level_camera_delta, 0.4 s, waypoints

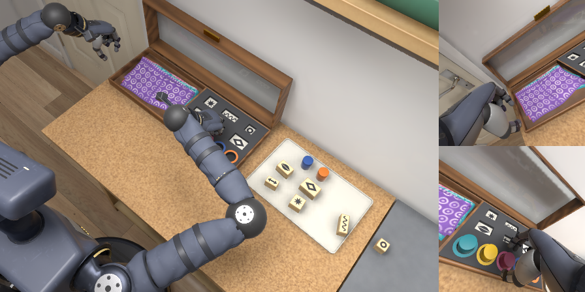R -21 1019 643, 0 100 0, 76 0 65, 47, tips 15 16 125, 24 78 126, 6 78 125, -10 40 66, -22 39 60. L -326 913 874, 7 100 -5, -64 0 -77, 19, tips 15 -23 124, 15 -70 126, 6 -43 74, -10 -41 66, -21 -39 60. Base. Camera 1081, 2 86 51, 100 -2 0

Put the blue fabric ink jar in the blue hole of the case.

R531460486501500499501t500500500i500500500m500500500r500500499l500500499 L500500500500500500499t500499500i500500500m500500500r500500500l500500500 B500500500
